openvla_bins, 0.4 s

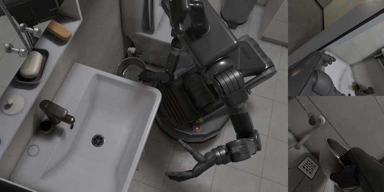R -11 -106 1868, -30 18 94, -91 -34 -23, 0, tips 15 38 124, 19 54 125, 4 50 125, -12 47 121, -28 50 109. L 107 215 946, -93 -34 16, 37 -91 20, 96, tips 15 12 123, 21 -106 124, 4 -106 125, -13 -107 122, -28 -104 102. Camera 1838, 2 -44 -90

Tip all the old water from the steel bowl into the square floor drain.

122 139 154 143 169 108 0 135 131 126 128 128 128 129 124 126 128 128 128 127 130 129 128 128 128 128 128 128 255 128 128 128 128 128 128 128 128 128 128 128 128 128 128 128
